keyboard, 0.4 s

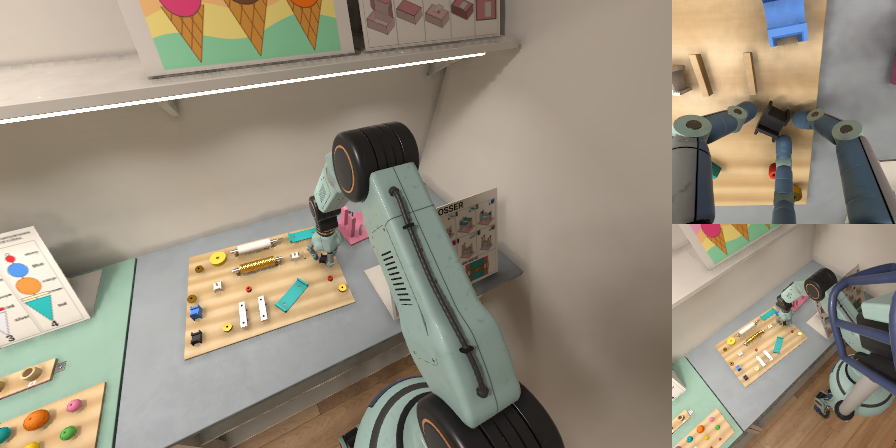R -31 729 526, 0 100 0, 98 0 -21, 36, tips 0 -40 147, 16 9 147, -16 9 147. Base. Camera 754, 0 72 69, 100 0 0

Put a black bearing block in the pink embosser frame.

> f1 x12 thumb 0 9 0 index -4 -2 1 middle 4 -2 1
